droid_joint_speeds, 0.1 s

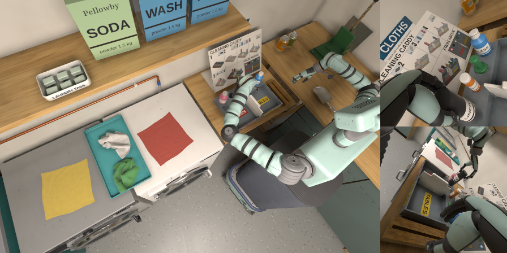R joints 7 73 8 119 125 -90 -3, 370 -330 193, 0 0 -100, 50 86 0, 48, tips 12 9 104, 17 69 105, 4 70 106. L joints 72 31 -52 86 80 -83 51, 561 1 179, -1 1 -100, -81 59 1, 34, tips 12 -14 104, 18 -60 105, 3 -60 105. Torso joints 302. Base. Camera 186 707 1234, 29 -26 -92, -59 -81 4

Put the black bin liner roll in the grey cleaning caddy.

[0.00, 0.00, 0.00, 0.01, 0.00, 0.00, 0.01, 0.40, 0.000, 0.000, 0.000, 0.000, 0.000, 0.000, 0.000, 0.000, 0.000, -0.03, -0.11, 0.01, -0.30, -0.08, 0.19, -0.26, 0.77, 0.000, 0.000, 0.000, 0.000, 0.000, 0.000, 0.000, 0.000, 0.000, 0.000, 0.000, 0.000, 0.00]
